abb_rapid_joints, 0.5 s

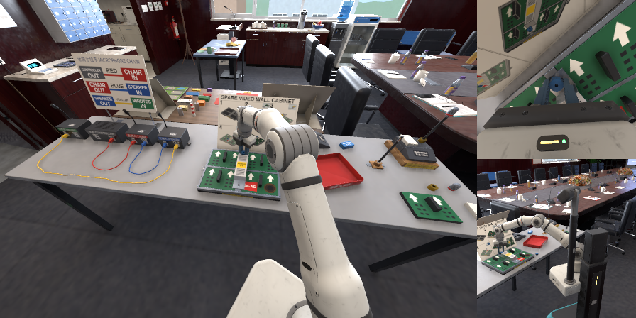R joints -49 51 63 0 67 57, 513 517 850, 0 0 -100, -14 -99 0, 26. Torso joints 395. Base. Camera -10 195 1428, 58 39 -71, 56 -83 0
MoveAbsJ [-48.7,51.0,62.8,0.1,66.6,56.9], vmax, fine, tool0;
g_MoveTo 26.4;
Set_torso [395.0];
Set_base [0.0,0.0,0.0];

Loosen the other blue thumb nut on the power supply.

MoveAbsJ [-48.7,50.8,62.9,0.3,66.0,-11.3], vmax, fine, tool0;
g_MoveTo 0.0;
